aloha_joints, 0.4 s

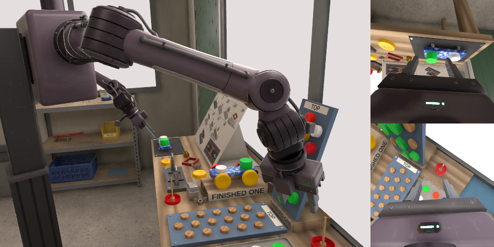R joints 88 101 -113 66 -45 26 53, 343 -712 136, 44 6 -90, 19 -98 3, 56. L joints 61 59 -102 123 -23 -44 95, 424 112 87, 51 -26 -82, 45 89 0, 70. Torso joints 804. Base. Camera -162 -1026 474, 55 80 -26, 82 -58 -5
[1.060, 1.023, -1.776, 2.143, -0.396, -0.765, 1.655, 0.64, 1.543, 1.758, -1.971, 1.156, -0.794, 0.451, 0.923, 0.51, 0.804, 0.000, 0.000, 0.000]

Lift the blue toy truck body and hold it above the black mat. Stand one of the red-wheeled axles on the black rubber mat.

[1.060, 1.025, -1.776, 2.143, -0.394, -0.764, 1.654, 0.64, 1.576, 1.708, -2.150, 1.056, -0.525, 0.548, 1.165, 0.23, 0.804, 0.000, 0.000, 0.000]
